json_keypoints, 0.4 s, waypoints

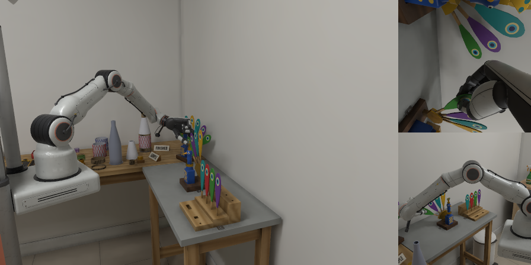R 737 -7 177, -27 -85 -44, 95 -31 2, 0, tips 20 55 176, 33 74 178, 9 77 177, -14 61 79, -31 59 72. Base. Camera -216 -1137 578, 66 72 -23, 74 -67 0
{"arm": {"points": [769.9, 95.9, 229.8, 727.7, -3.5, 176.6, 746.7, -9.7, 177.0], "thumb": [20.5, 55.5, 176.0], "index": [32.8, 74.4, 177.7], "middle": [8.6, 76.6, 177.4], "ring": [-14.1, 61.1, 79.2], "little": [-30.9, 59.0, 72.2]}, "base": [0.0, 0.0, 0.000]}

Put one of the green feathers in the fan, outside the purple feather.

{"arm": {"points": [761.2, 88.0, 228.4, 721.1, -11.0, 172.9, 740.0, -17.4, 174.3], "thumb": [21.6, 71.5, 170.7], "index": [30.7, 64.6, 173.9], "middle": [7.7, 68.9, 173.5], "ring": [-14.3, 61.4, 78.6], "little": [-30.2, 58.7, 72.8]}}
